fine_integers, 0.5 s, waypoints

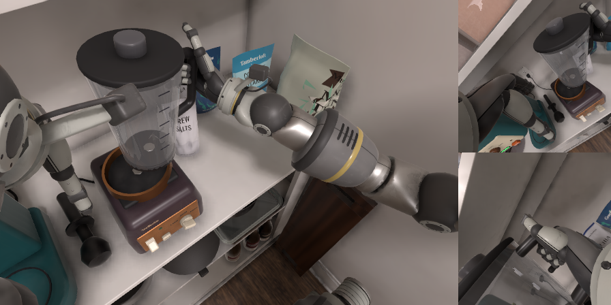R 683 77 358, 41 88 25, 91 -42 -3, 0, tips 68 67 60, 17 35 54, 4 35 54, -8 32 50, -22 32 83. L 538 263 398, 0 0 -100, -100 0 0, 81, tips 13 10 103, 18 -89 104, 3 -89 105, -11 -90 102, -24 -88 86. Camera 312 223 652, 45 -36 -82, -61 -79 1
68341,7732,35766,-12993,-7990,-16442,0,6840,6734,5982,1670,3505,5424,423,3508,5388,-808,3237,5016,-2231,3189,8269,53766,26260,39849,-22212,22213,6,8060,1259,1028,10332,1775,-8899,10427,337,-8948,10526,-1057,-9014,10208,-2359,-8787,8574

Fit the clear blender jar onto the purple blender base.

70363,12847,35740,-12506,-8290,-15681,0,6832,6738,5987,1648,3650,5100,370,3654,5020,-850,3540,4777,-2227,3197,8269,53694,26239,39866,-22211,22218,-1,8060,1259,1028,10332,1776,-8899,10427,337,-8948,10526,-1057,-9014,10208,-2359,-8787,8574
